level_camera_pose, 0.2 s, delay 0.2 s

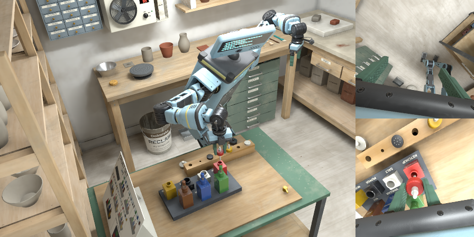R 97 1049 1168, -1 100 1, 99 0 17, 35. L 660 960 1883, 0 100 0, -60 0 -80, 110. Base. Camera 1238, -6 58 81, 99 10 0
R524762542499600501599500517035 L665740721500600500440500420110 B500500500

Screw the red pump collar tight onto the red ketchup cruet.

R524770542500600500591500540000
